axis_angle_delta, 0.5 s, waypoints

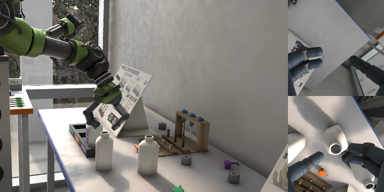R 190 -253 137, -3 4 -100, -61 79 5, 42, tips 0 -30 129, 12 29 131, -12 29 131. L 366 385 243, 0 0 -100, -34 94 0, 45, tips 0 32 130, 12 -31 131, -12 -31 131. Base. Camera -393 -1109 464, 64 74 -20, 76 -65 5

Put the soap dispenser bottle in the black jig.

right position: 0.1 0.0 -2.6; rotation: 0.01 -0.72 0.70 0.6; gripper: 3.4; thumb: 0.0 0.5 0.0; index: 0.0 -0.5 0.0; middle: 0.0 -0.4 0.0
left rotation: 0.84 0.54 0.02 0.1; gripper: 4.5; thumb: 0.0 0.0 0.0; index: 0.0 0.0 -0.1; middle: 0.0 0.0 -0.1
base: 0.0 0.0 0.0
